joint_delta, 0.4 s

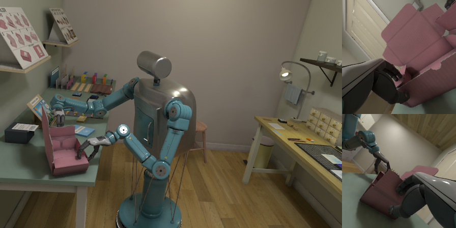R joints 51 28 -17 77 100 -78 -62, 579 -156 896, 9 56 -83, 20 80 56, 42, tips 15 18 124, 21 75 126, 4 75 125. L joints 27 13 -42 126 -32 -82 49, 532 107 869, 53 3 -85, -84 -15 -53, 43, tips 15 -18 124, 21 -76 125, 4 -77 125. Torso joints 220. Base. Camera 912 1225 1570, -57 -74 -34, -81 56 16

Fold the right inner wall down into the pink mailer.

R544461422523404521505501t500500500i500501500m500500500 L498500503491513498500485t500500501i501500500m501512497 B500500500
